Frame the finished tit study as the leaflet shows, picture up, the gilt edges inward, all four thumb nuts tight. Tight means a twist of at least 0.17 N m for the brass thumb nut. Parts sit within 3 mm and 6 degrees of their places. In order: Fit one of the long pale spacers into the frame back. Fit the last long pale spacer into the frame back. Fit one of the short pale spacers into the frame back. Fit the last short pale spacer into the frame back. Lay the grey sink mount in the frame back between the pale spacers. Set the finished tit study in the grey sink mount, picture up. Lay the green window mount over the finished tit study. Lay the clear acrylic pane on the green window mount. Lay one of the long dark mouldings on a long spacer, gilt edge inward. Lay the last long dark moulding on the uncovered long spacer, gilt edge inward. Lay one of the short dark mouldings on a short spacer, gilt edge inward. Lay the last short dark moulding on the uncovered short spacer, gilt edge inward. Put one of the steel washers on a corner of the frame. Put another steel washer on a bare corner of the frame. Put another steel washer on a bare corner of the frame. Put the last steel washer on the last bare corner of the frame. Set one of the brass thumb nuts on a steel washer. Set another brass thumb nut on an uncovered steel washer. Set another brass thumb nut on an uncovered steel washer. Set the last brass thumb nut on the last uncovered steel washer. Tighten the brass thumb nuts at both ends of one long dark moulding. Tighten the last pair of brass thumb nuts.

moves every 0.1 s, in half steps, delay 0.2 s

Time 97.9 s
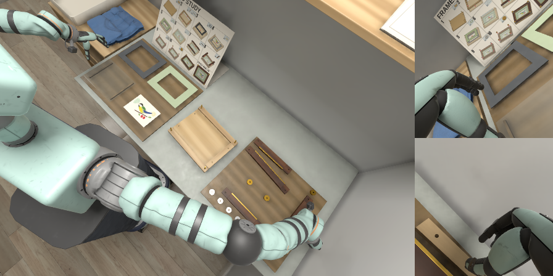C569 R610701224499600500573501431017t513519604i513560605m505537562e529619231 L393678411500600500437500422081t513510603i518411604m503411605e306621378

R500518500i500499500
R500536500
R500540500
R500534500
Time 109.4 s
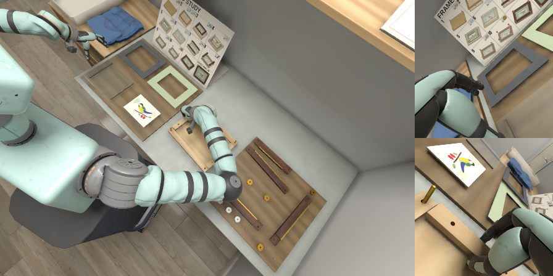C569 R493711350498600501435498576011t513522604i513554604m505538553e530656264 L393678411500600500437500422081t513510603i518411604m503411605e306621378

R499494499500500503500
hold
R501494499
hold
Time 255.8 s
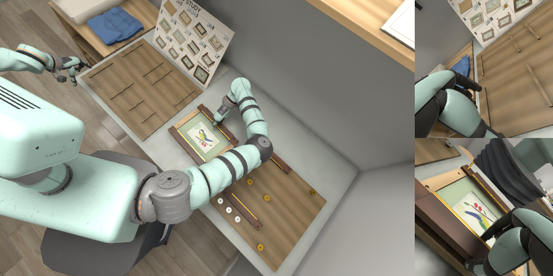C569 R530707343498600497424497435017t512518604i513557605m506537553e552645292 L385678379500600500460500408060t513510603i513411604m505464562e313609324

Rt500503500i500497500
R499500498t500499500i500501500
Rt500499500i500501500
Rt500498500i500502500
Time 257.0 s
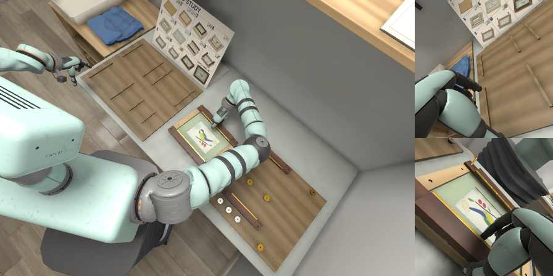C569 R530710343498600498424497435026t512512604i513566606m506537560e552646292 L385678379500600500460500408060t513510603i513411604m505464562e313609324

R501476497t501501500
R501454497t501500500
R504440498
R512438498500506500500
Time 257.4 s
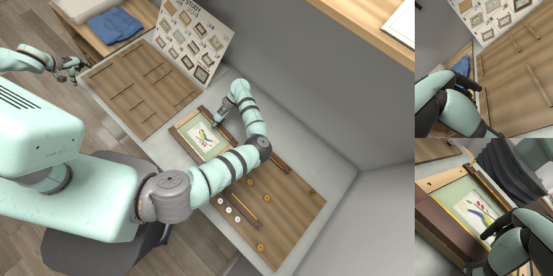C569 R530703343498600498424497435026t513513605i513566606m506537562e553643292 L385678379500600500460500408060t513510603i513411604m505464562e313609324

R529454496500530500500
R545478495500552500500
R556492496500562500500
R561496495500564500500
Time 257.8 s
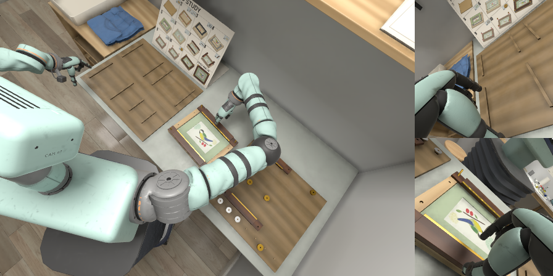C569 R538696343498600498409498458026t513512605i513566606m506537562e557638286 L385678379500600500460500408060t513510603i513411604m505464562e313609324

R561498495500564500500
R561498495500564500500
R561496495502564499500
R561496495502564499500e514482457
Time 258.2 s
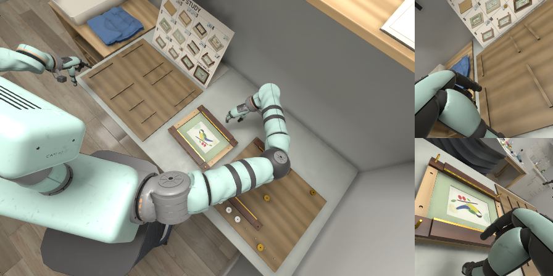C569 R551696342497600499400498506026t513512605i513566606m506537562e562636276 L385678379500600500460500408060t513510603i513411604m505464562e313609324

R561498495502564499500
R561498495502564499500e508494460
R561496495499564498500e506496459
R560496494499564498500e506488463
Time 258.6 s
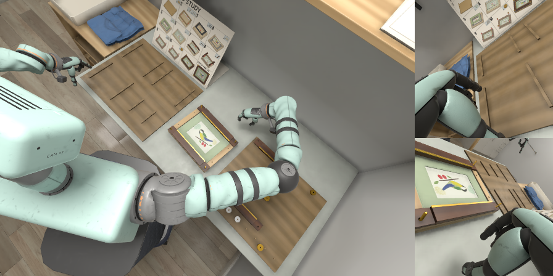C569 R565696342498600500415498552026t513512605i513566606m506537562e564633267 L385678379500600500460500408060t513510603i513411604m505464562e313609324

R556498491502564499500
R553496484502564499500
R544496472501564497500
R536496461499564498500
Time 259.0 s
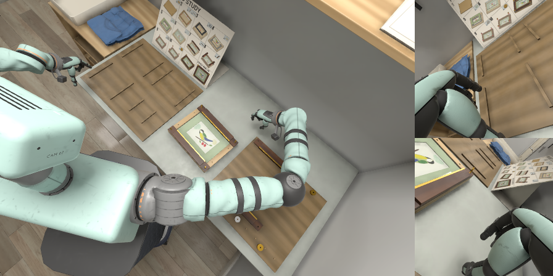C569 R576696340498600501445499583026t513512605i513566606m506537562e565629258 L385678379500600500460500408060t513510603i513411604m505464562e313609324

R531496450500564500500
R528498445502564499500
R526498441499566498500
R524496442499564498500
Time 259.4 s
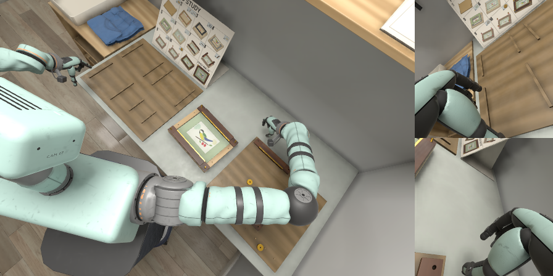C569 R585696328500600500497499600026t513512605i513566606m506537562e565617247 L385678379500600500460500408060t513510603i513411604m505464562e313609324

R522496448500558500500
R521496453500554500500
R520498456500554500500
R522498455500554500500
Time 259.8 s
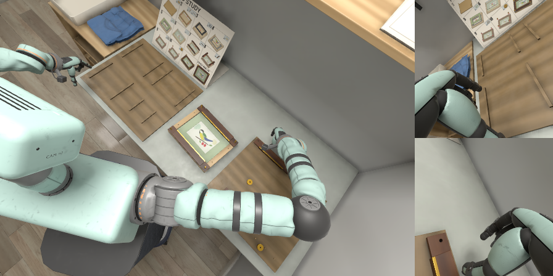C569 R589696318500600500535500594026t513512605i513566606m506537562e562606242 L385678379500600500460500408060t513510603i513411604m505464562e313609324

R522502455500552500500
R517516464500544500500
R513524473499530498500
R506514486501514497500
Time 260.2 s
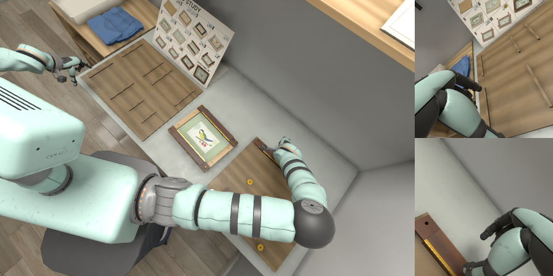C569 R594698309499600500567500575026t513512605i513566606m506537562e561603241 L385678379500600500460500408060t513510603i513411604m505464562e313609324

hold
hold
hold
hold
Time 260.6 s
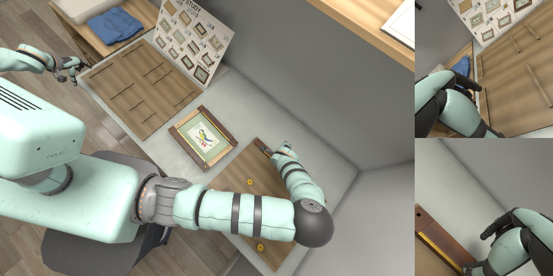C569 R595700308501600500571499570026t513512605i513566606m506537562e561604241 L385678379500600500460500408060t513510603i513411604m505464562e313609324

hold
R497500499
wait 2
R499524498498502501500
R499548498
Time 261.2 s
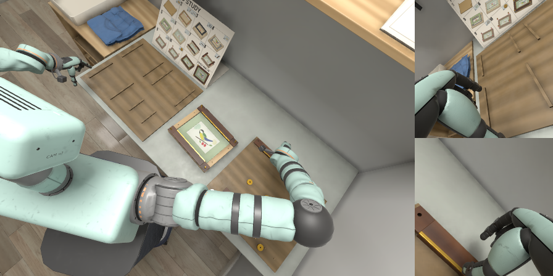C569 R594700308501600500571499570026t513512605i513566606m506537562e561605241 L385678379500600500460500408060t513510603i513411604m505464562e313609324

R499544498500500500500
R499532498
R499522498
R499516498t500503500i500496500
